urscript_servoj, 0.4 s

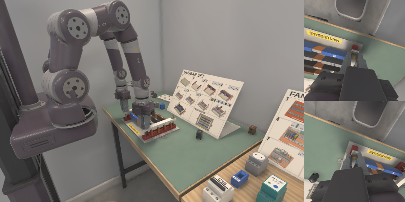R joints -17 18 47 100 1 15 165, 357 -100 945, 0 0 -100, -51 86 0, 21. L joints -8 25 34 111 4 9 -171, 360 145 944, 0 -1 -100, -9 100 -1, 22. Torso joints 812. Base. Camera 33 -725 1361, 48 79 -38, 84 -53 -6
servoj([-0.2884, 0.3090, 0.8243, 1.7520, 0.0164, 0.2560, 2.8838]) # right
rq_move(198) # right
servoj([-0.1387, 0.4373, 0.6011, 1.9365, 0.0728, 0.1644, -2.9814]) # left
rq_move(196) # left
set_torso([0.812])
set_base([0.000, 0.000, 0.0000])

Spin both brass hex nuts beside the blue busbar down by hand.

servoj([-0.2909, 0.3059, 0.8288, 1.7549, 0.0110, 0.2455, 2.7689]) # right
rq_move(182) # right
servoj([-0.1378, 0.4424, 0.5962, 1.9396, 0.0776, 0.1597, -2.8728]) # left
rq_move(182) # left
set_base([0.000, 0.000, 0.0001])
